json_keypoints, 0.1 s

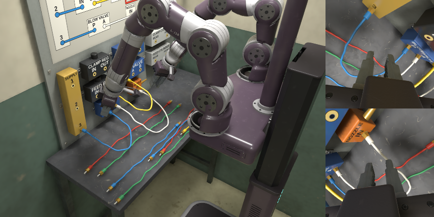R 478 -95 979, 46 14 -88, -46 -81 -36, 23. L 478 232 1014, 42 -3 -91, 48 -84 25, 23. Base. Camera -219 857 1693, 45 -67 -59, -81 -58 3
{"right": {"points": [423.5, -110.8, 1084.7, 488.2, -77.1, 987.0, 468.4, -111.9, 971.3]}, "left": {"points": [427.5, 235.7, 1122.7, 488.3, 213.4, 1019.3, 467.7, 249.7, 1008.4]}, "base": [0.0, 0.0, 0.000]}

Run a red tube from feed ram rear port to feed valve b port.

{"right": {"points": [410.7, -116.4, 1070.1, 474.9, -97.2, 968.3, 449.3, -129.2, 955.2]}, "left": {"points": [415.6, 248.2, 1110.4, 475.1, 239.6, 1004.3, 448.7, 272.6, 995.6]}, "base": [0.2, 0.0, 0.000]}
